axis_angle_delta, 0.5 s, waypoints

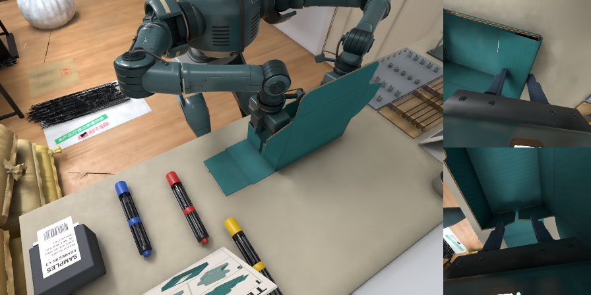R 461 -114 88, -1 1 -100, 100 1 -1, 56. L 458 136 75, 10 -20 -98, -1 98 -20, 44. Base. Camera 819 -449 666, -53 29 -80, 50 87 -1

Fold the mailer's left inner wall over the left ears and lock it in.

right position: 0.0 -0.2 -1.5; rotation: -0.22 0.97 0.12 1.3; gripper: 5.8
left position: 0.5 1.2 -4.2; rotation: 0.60 -0.79 0.08 18.5; gripper: 1.9
base: 0.0 0.0 0.0
